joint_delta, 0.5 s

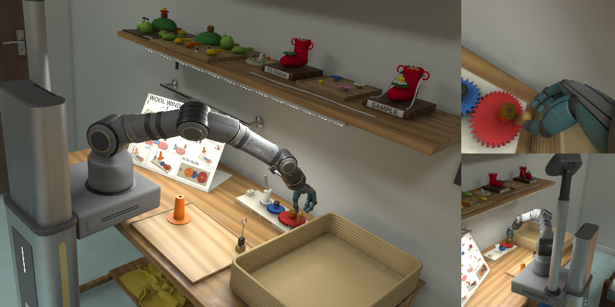R joints 65 64 35 66 -33 24 -6, 522 -400 89, 0 0 -100, 90 -43 0, 22, tips 12 22 104, 20 57 106, 5 57 105. Torso joints 576. Base. Camera -587 -1003 811, 70 59 -41, 67 -73 10

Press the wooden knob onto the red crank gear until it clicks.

R498502500496500501500481t501507500i500488500m500490500 B500500500
